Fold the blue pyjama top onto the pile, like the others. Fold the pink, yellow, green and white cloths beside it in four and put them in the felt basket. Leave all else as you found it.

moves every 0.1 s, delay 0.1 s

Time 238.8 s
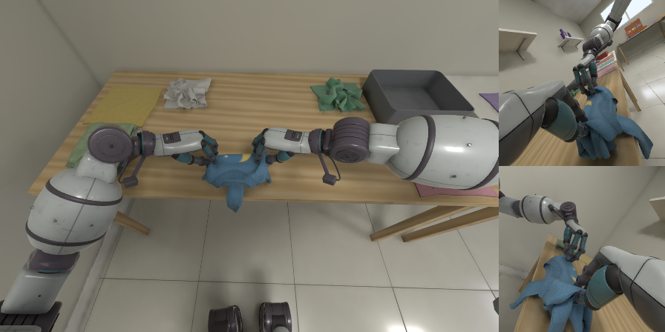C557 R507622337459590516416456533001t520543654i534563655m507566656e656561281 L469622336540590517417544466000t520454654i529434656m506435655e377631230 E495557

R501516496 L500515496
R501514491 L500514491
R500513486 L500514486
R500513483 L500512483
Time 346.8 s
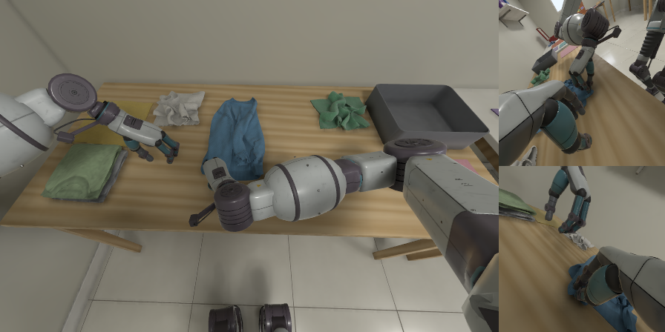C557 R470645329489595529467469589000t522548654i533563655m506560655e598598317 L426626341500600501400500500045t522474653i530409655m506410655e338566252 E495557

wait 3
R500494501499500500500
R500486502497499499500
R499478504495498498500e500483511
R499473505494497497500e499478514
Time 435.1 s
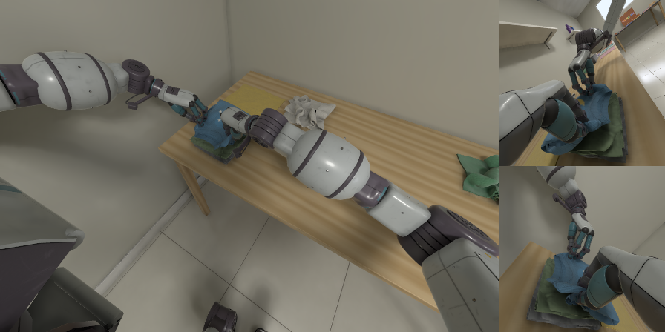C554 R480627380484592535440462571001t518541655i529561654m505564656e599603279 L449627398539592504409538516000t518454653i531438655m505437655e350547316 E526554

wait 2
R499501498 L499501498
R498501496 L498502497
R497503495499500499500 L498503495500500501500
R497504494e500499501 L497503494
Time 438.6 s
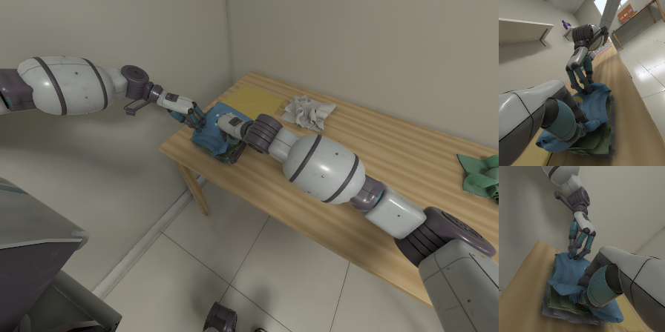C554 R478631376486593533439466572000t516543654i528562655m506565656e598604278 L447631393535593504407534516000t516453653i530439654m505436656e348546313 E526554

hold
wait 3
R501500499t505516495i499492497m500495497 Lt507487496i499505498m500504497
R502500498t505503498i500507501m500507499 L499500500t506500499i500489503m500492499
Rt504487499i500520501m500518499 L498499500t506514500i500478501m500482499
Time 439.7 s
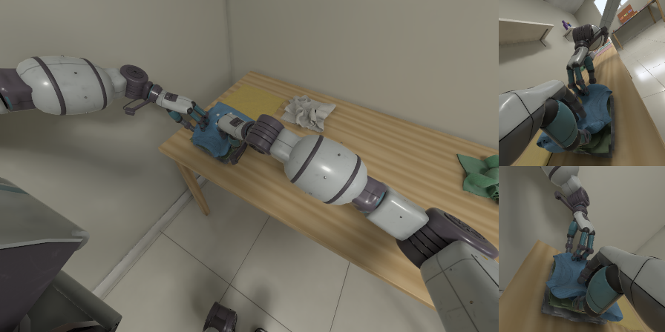C554 R479630375486593533439466572039t521528654i530586656m506588655e599604278 L447631394535593504407534516035t522470653i530416655m506414655e348546313 E526554

R501500499 L499500500
R501500498 L498500500
R502499498 L498499500
L498499500
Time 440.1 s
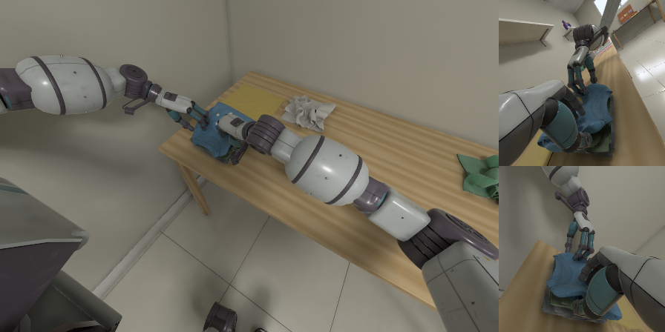C554 R479630374486593533439466572045t521525654i530591655m506590654e599604277 L446630394535593504407534516040t522472653i530411655m506412654e348546313 E526554

R502499499
R502500498 L499500500
L499499500
R501499498 L498499500
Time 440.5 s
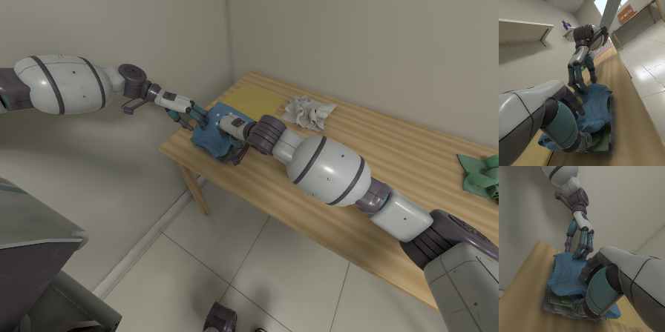C554 R480630373486593533439466572045t521526654i530591655m506590654e600604276 L446630394535593504407534516040t522472653i530411655m506412654e347546313 E526554

hold
hold
hold
R502491499 L500492500
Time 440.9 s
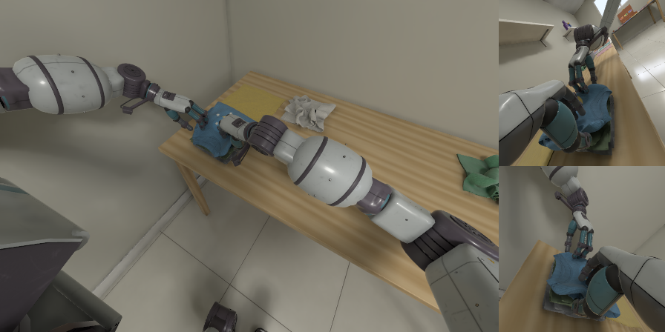C554 R480629373486593533439466572045t521526654i530591655m506590654e601604276 L445630394535593504407534516040t522472653i530411655m506412654e347546313 E526554

R504481498e507489504 L500482500
R508473496500501500500e510485504 L500474500
R512472494499502500500e511486502 L500472499
R516475492498504501500e512490498 L500476499
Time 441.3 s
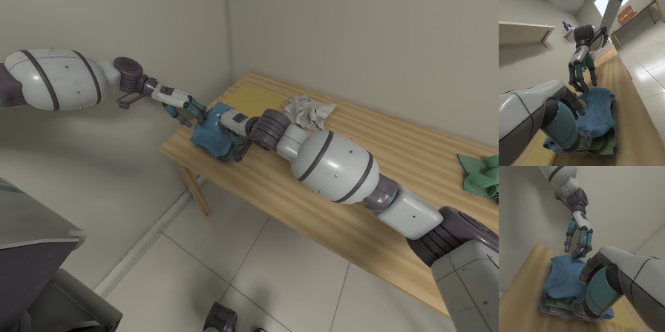C554 R482623372486593533440466572045t521526654i530591655m506590654e603600277 L445623394535593504407534516040t522472653i530411655m506412654e346544311 E526554

R519481490497507501500e512494494 L501482498
R522485488497508501500 L502485496
R525486486497507501500 L502485495
R529487484497507501500 L502487493
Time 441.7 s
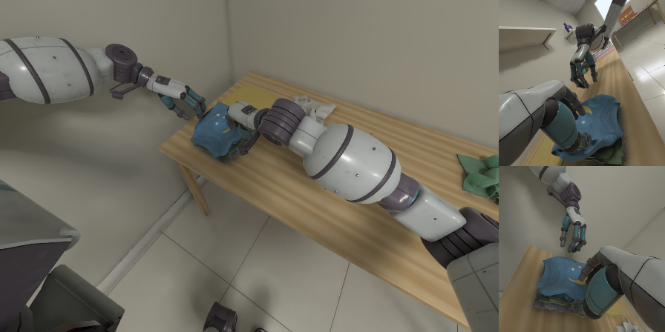C554 R490614368487594531447467578045t521526654i530591655m506590654e609598275 L446615393535593504407534516040t522472653i530411655m506412654e345542309 E526554

R533487482497507500500 L503486492
R536491479496507500500e525493480 L504486490
R539492477496507501500e528492476 L504486489
R543494475497507501500e530492469 L504487489
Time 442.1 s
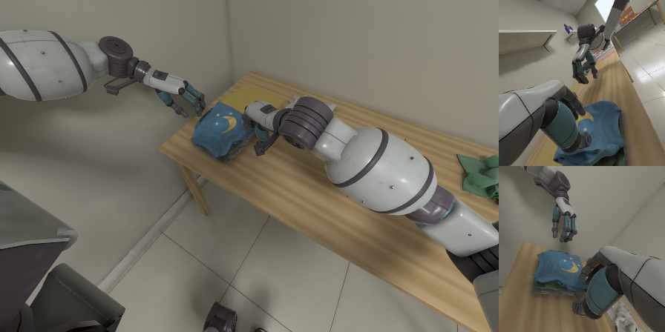C554 R504609360489595528456470585044t521526654i530591655m506590654e618596267 L447609390535593504407534516040t522472653i530411655m506412654e343540306 E526554

R544495475497507500500e529492466 L504487489
R538498478497506500500e525493469 L504489490
R528500483497504500500 L502493493
R515501491498502500500 L501497497
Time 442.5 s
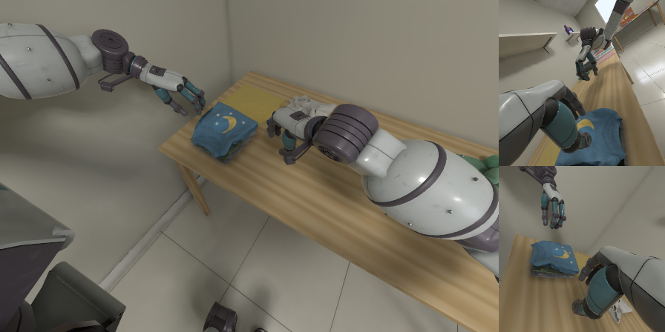C554 R522606350491596525465473590044t521526654i530591655m506590654e630593253 L448603385535593505407534516040t522472653i530411655m506412654e341538303 E526554

R505500498
hold
L500501500
hold
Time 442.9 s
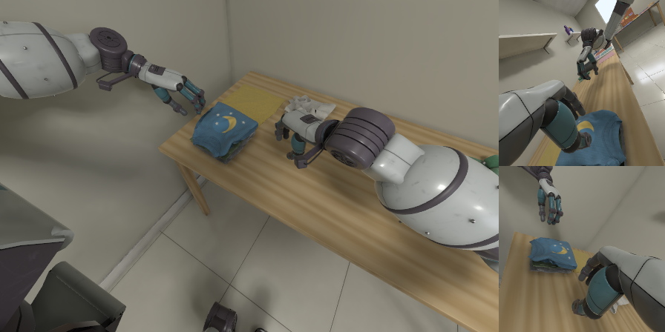C554 R526606347491597524466474591044t521526654i530591655m506590654e633592249 L449602384535593504407534516040t522472653i530411655m506412654e340538302 E526554

hold
R509499500500499500500 L509498499499499501500
R519498500499496499500 L520496499499498502500
R531498499498493499500 L533494498498496503500
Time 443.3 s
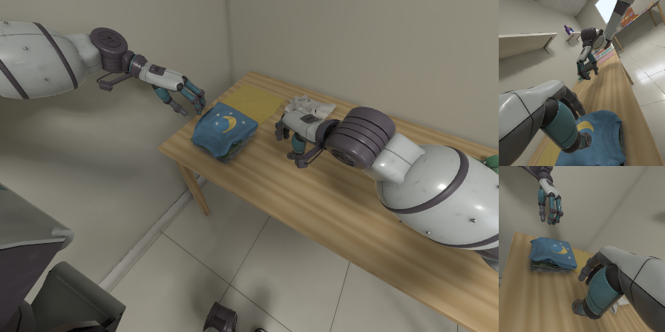C554 R527606347491597524466475591044t521526654i530591655m506590654e634592249 L450602384535594504407534515040t522472653i530411655m506412654e341538303 E526554

R538497498497492499500 L541494497497495504500
R542498498497491499500e524473473 L545495497497495504500
R542498499497490499500 L544495497497495504500
R541498499497490499500 L543497496497495504500e516501523
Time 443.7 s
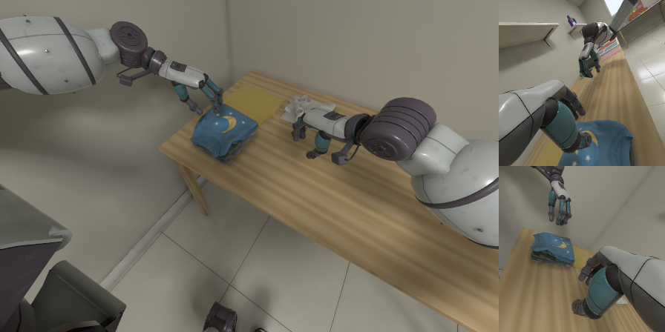C554 R541606347491598520455479587044t521526654i530591655m506590654e643583239 L466600383530595502405529508040t522472653i530411655m506412654e345541310 E526554

R541499499497491499500 L544499496498495503500
R540499499497493499500 L546498496499496503500
R538499499498495500500 L545500495499498504500
R536501498499497500500 L543503495500499503500
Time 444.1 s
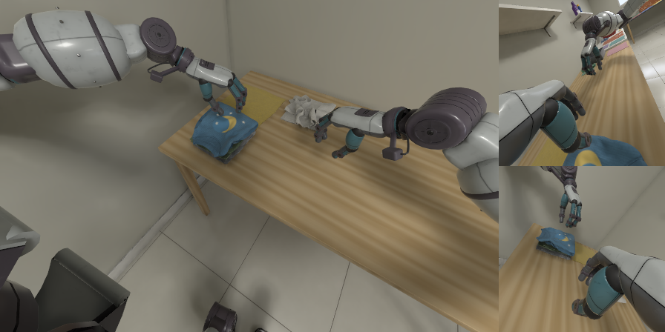C554 R559605346491599514444483581044t521526654i530591655m506590654e649574230 L484599381524597500403524501040t522472653i530411655m506412654e354541321 E526554

R536501498499497499500e507489482 L544505495500500503500
R536500499499497499500e506489485 L543506495500500503500
R536501499499498499500e505491486 L543508495501500503500
R536504498498498499500e505495487 L543511495501500503500
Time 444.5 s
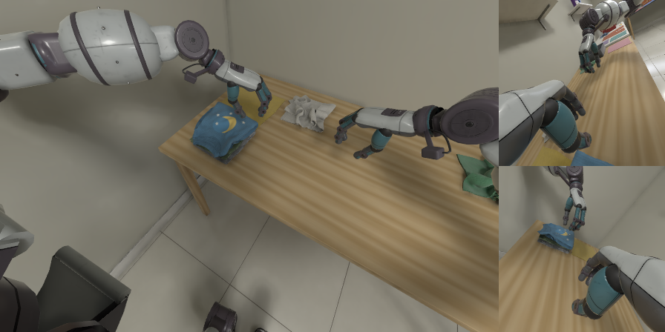C554 R574605346491599513439484578044t521526654i530591655m506590654e653570222 L503601379519598499402519500040t522472653i530411655m506412654e366543333 E526554

R534501499499498500500e504495489 L542510495501500502500
R528502499499498500500 L534510495500499502500
R520501499 L525507497
R510501499500499499500 L512504498501500501500
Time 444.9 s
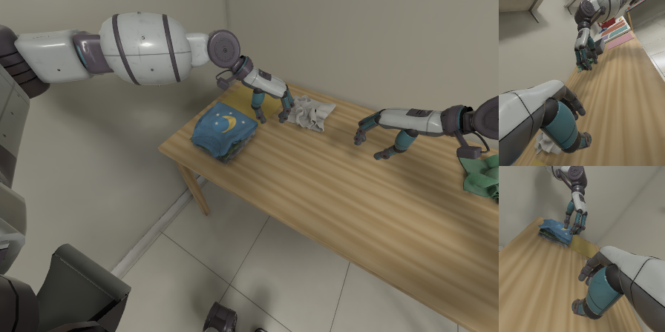C554 R588606345491599511437486576044t521526654i530591655m506590654e654568217 L519605377515599500401515500040t522472653i530411655m506412654e379544343 E526554

hold
hold
hold
E498500
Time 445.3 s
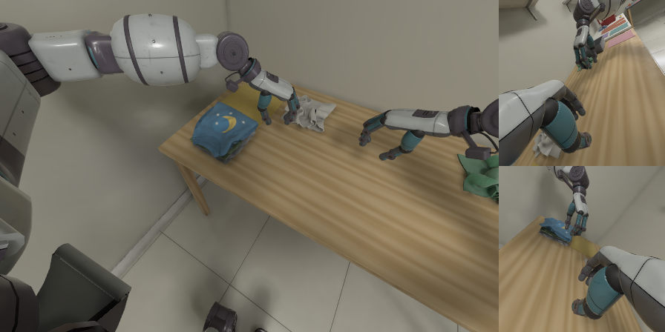C554 R591606345491599511436486576044t521526654i530591655m506590654e655568216 L523606377514599500401514500040t522472653i530411655m506412654e382545345 E526554

L501500500 E486499
E462496
E430493
E399490
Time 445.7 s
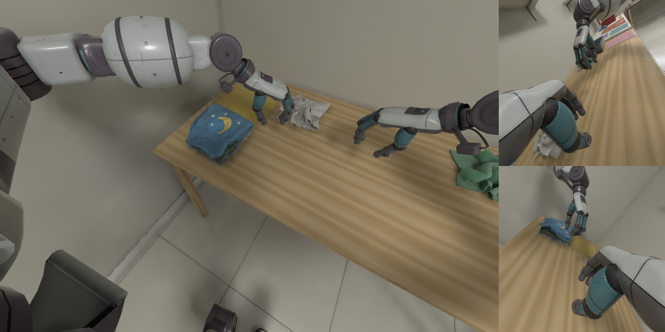C554 R585606349491599510432486572044t521526654i530591655m506590654e655568224 L515606378514599501401514495040t522472653i530411655m506412654e376545339 E523554

E372487
E353485
E343484
E342484
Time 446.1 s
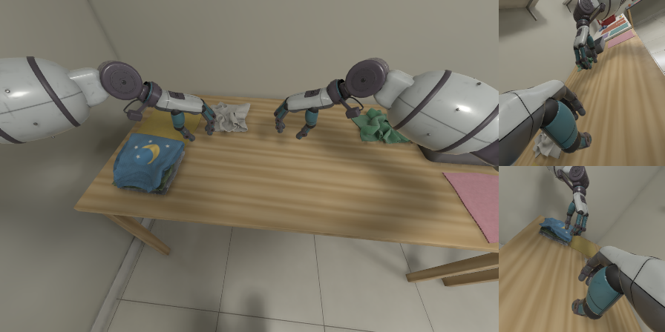C551 R521607376487599505406486532044t521526654i530591655m506590654e642569298 L446607368512599507415514449040t522472653i530411655m506412654e342546268 E495551

E351484
E368486
E394489
E426492
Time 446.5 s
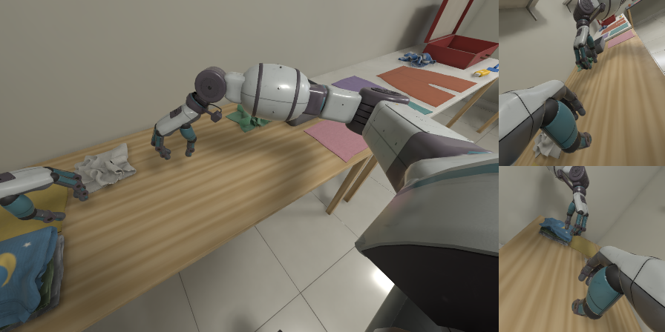C547 R431608359487599496406486469044t521526654i530591655m506590654e574570370 L376608308505599513463514408040t522472653i530411655m506412654e353547165 E458547

hold
hold
hold
hold
